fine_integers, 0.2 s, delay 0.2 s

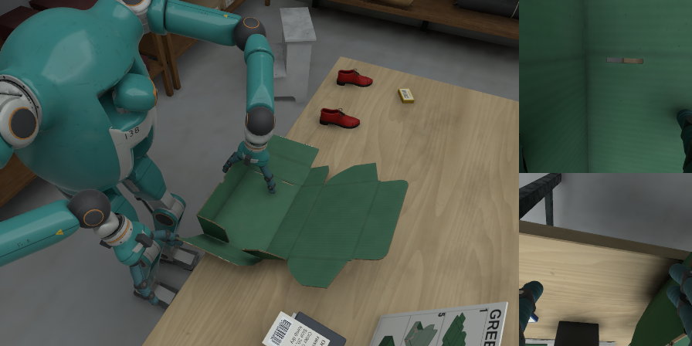R 374 -320 897, 39 10 -91, -15 99 4, 124, tips 0 -71 145, 12 70 147, -12 69 147. L 433 47 829, -17 2 -98, 97 -14 -18, 126, tips 0 79 144, 12 -74 147, -12 -72 147. Base. Camera 721 -620 1674, -23 62 -75, 94 34 -1
37367,-31973,89707,-1982,27203,947,12367,0,-7115,14549,1151,6981,14669,-1152,6944,14667,43337,4720,82870,-22713,-19722,1828,12610,0,7930,14354,1151,-7358,14682,-1151,-7202,14706,0,0,0

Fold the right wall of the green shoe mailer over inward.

40592,-28629,91121,-4851,26782,3500,12357,0,-7040,14533,1152,6973,14701,-1151,6985,14652,43075,4886,82095,-22655,-19501,2031,12006,0,6926,14757,1152,-7170,14694,-1152,-7312,14690,3,-2,2
